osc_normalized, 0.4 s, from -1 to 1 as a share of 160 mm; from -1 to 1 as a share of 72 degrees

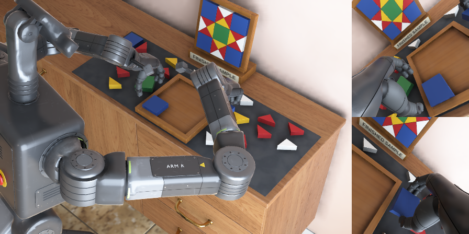R 596 -91 72, -1 0 -100, 97 23 -1, 54, tips 15 14 124, 24 83 126, 6 82 125, -10 43 57, -22 41 52. L 488 118 73, 0 0 -100, -98 -18 0, 66, tips 15 -6 124, 24 -87 126, 7 -87 126, -10 -40 64, -22 -41 57. Camera -265 -960 1292, 43 54 -72, 78 -63 0

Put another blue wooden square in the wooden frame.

[0.079, 0.410, -0.079, -0.004, -0.006, -0.026, 0.19, 0.000, 0.000, 0.000, 0.000, 0.000, 0.000, 0.000, 0.000, 0.000, 0.000, 0.000, 0.000, 0.000, 0.000, 0.000, 0.127, 0.696, 0.005, -0.001, 0.001, -0.025, -0.38, 0.000, 0.000, 0.000, 0.000, 0.000, 0.000, 0.000, 0.000, 0.000, 0.000, 0.000, 0.000, -0.001, 0.010, 0.010]
